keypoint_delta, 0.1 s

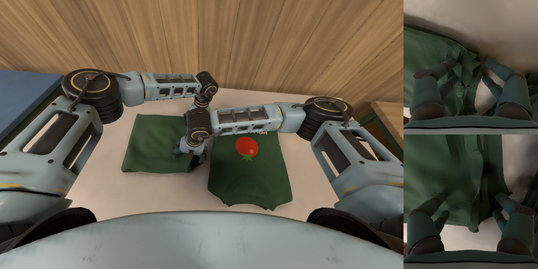R -53 509 219, -21 98 3, 97 21 -13, 84, tips 19 -50 131, 19 50 131, -19 51 131, -19 -50 131. L -27 517 377, -19 98 -3, 97 19 18, 46, tips 19 31 131, 19 -31 131, -19 -31 131, -19 31 131. Base. Head 0 58. Camera 539, 0 85 53, 100 0 0

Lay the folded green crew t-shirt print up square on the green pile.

R499503500496500500505502499t500500500i500500500m500500500r500500500 L500501500504501501495500499t500500500i500501500m500501500r500500500 B500500500 E500500
